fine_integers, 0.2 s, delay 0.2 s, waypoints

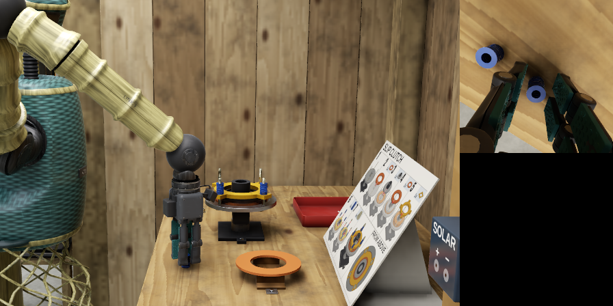R 613 -433 33, -1 0 -100, 53 -85 0, 33. Base. Camera 881 -1688 512, -13 97 -19, 99 14 1
61289,-43318,3260,-30163,-8687,75,3259,0,0,0

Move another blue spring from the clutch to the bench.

61494,-42550,6411,-30160,-8904,-7,3257,47,13,-2
